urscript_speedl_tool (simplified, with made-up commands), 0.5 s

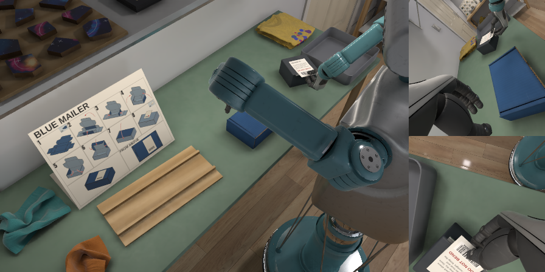R 444 993 1151, -30 36 88, 11 93 -34, 0, tips 16 42 123, 22 52 125, 5 52 125. L 95 898 874, -13 99 5, -35 0 -94, 30, tips 15 -24 124, 21 -69 125, 4 -69 126. Base. Camera 1856, 1 77 63, 100 -1 0

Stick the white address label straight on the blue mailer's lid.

right: speedl(in_tool([-0.002, -0.076, -0.074, -0.15, 0.00, 0.00]), a=5)
right: rq_move(255)
right: set_thumb([0.000, 0.000, 0.000])
right: set_index([0.000, 0.000, 0.000])
right: set_middle([0.000, 0.000, 0.000])
left: speedl(in_tool([0.000, 0.000, 0.000, 0.00, 0.00, 0.00]), a=5)
left: rq_move(175)
left: set_thumb([0.000, 0.000, 0.000])
left: set_index([0.000, 0.000, 0.000])
left: set_middle([0.000, 0.000, 0.000])
set_base([0.000, 0.000, 0.000])
